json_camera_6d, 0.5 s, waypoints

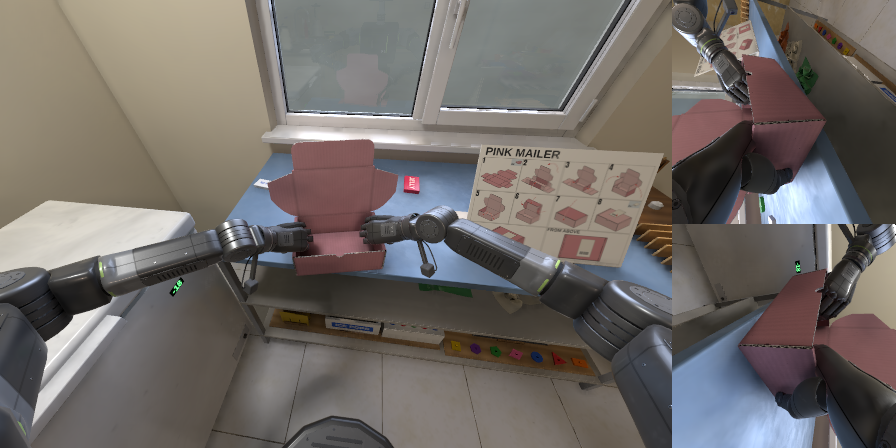R 120 42 706, 1 12 99, -100 4 1, 7, tips 12 41 124, 21 63 124, 5 62 124, -12 63 121, -27 64 109. L -115 58 687, -6 8 99, -100 6 -7, 5, tips 12 -40 124, 21 -60 125, 4 -61 124, -12 -61 121, -28 -60 109. Base. Head 6 38. Camera 543, -1 -72 -69
{"right": {"position": [0.120, 0.042, 0.706], "rotation": [0.036, 0.992, -0.122, -0.999, 0.037, 0.011], "gripper": 0.007, "thumb": [0.012, 0.041, 0.124], "index": [0.021, 0.063, 0.124], "middle": [0.005, 0.062, 0.124], "ring": [-0.012, 0.063, 0.121], "little": [-0.027, 0.064, 0.109]}, "left": {"position": [-0.115, 0.058, 0.687], "rotation": [0.070, 0.995, -0.076, -0.996, 0.065, -0.066], "gripper": 0.005, "thumb": [0.012, -0.040, 0.124], "index": [0.021, -0.060, 0.125], "middle": [0.004, -0.061, 0.124], "ring": [-0.012, -0.061, 0.121], "little": [-0.028, -0.060, 0.109]}, "base": [0.000, 0.000, 0.000], "head": [0.106, 0.664]}

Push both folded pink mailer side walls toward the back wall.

{"right": {"position": [0.119, 0.043, 0.708], "rotation": [0.036, 0.992, -0.123, -0.999, 0.036, -0.004], "gripper": 0.000, "thumb": [0.012, 0.048, 0.121], "index": [0.021, 0.063, 0.124], "middle": [0.005, 0.059, 0.123], "ring": [-0.012, 0.062, 0.121], "little": [-0.028, 0.065, 0.109]}, "left": {"position": [-0.115, 0.058, 0.690], "rotation": [0.070, 0.995, -0.076, -0.996, 0.065, -0.066], "gripper": 0.000, "thumb": [0.016, -0.055, 0.119], "index": [0.020, -0.052, 0.123], "middle": [0.004, -0.058, 0.124], "ring": [-0.012, -0.060, 0.121], "little": [-0.027, -0.060, 0.109]}, "base": [0.000, 0.000, 0.000], "head": [0.114, 0.665]}
